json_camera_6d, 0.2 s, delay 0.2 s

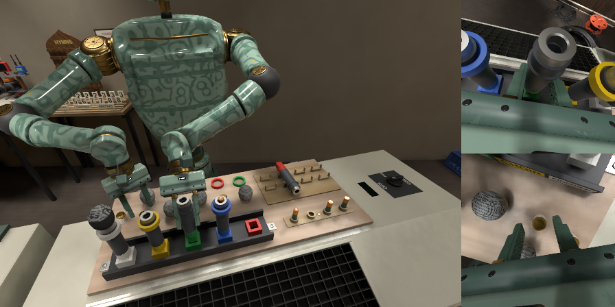R -266 160 608, 21 89 41, -73 42 -55, 45. L -103 169 503, 19 94 -29, -98 15 -15, 32. Base. Camera 523, -4 -82 -58
{"right": {"position": [-0.266, 0.160, 0.608], "rotation": [0.655, 0.181, -0.733, -0.726, 0.419, -0.545], "gripper": 0.045}, "left": {"position": [-0.103, 0.169, 0.503], "rotation": [0.099, -0.307, -0.947, -0.977, 0.149, -0.150], "gripper": 0.032}, "base": [0.000, 0.000, 0.000]}

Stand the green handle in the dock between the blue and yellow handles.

{"right": {"position": [-0.266, 0.160, 0.609], "rotation": [0.657, 0.181, -0.732, -0.725, 0.419, -0.547], "gripper": 0.045}, "left": {"position": [-0.103, 0.178, 0.510], "rotation": [0.098, -0.308, -0.946, -0.978, 0.149, -0.149], "gripper": 0.000}, "base": [0.000, 0.000, 0.000]}
